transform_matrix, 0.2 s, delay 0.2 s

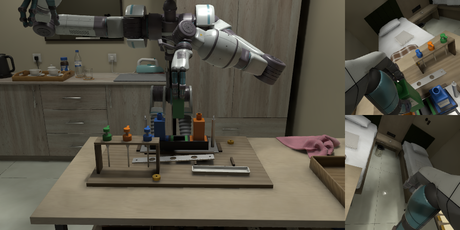R 531 -509 522, 0 0 -100, 91 -42 0, 119, tips 21 -14 152, 30 130 154, 6 130 155. L 653 46 256, 1 -1 -100, -100 -1 -1, 40, tips 21 -26 153, 31 -86 155, 6 -87 154. Base. Camera 1794 46 535, -95 -2 -31, -2 100 0
right matrix: 0.418 0.908 0.003 0.531 0.908 -0.418 0.003 -0.509 0.004 0.001 -1.000 0.522; gripper: 0.119; thumb: 0.021 -0.014 0.152; index: 0.030 0.130 0.154; middle: 0.006 0.130 0.155
left matrix: 0.009 -1.000 0.011 0.653 -1.000 -0.009 -0.012 0.046 0.012 -0.010 -1.000 0.256; gripper: 0.040; thumb: 0.021 -0.026 0.153; index: 0.031 -0.086 0.155; middle: 0.006 -0.087 0.154
base: 0.000 0.000 0.000

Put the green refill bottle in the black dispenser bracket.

right matrix: 0.419 0.908 0.002 0.531 0.908 -0.419 0.003 -0.509 0.004 0.001 -1.000 0.522
left matrix: 0.018 -1.000 0.010 0.652 -1.000 -0.018 -0.007 0.049 0.007 -0.010 -1.000 0.171; gripper: 0.025; thumb: 0.023 -0.048 0.148; index: 0.030 -0.071 0.151; middle: 0.006 -0.081 0.152
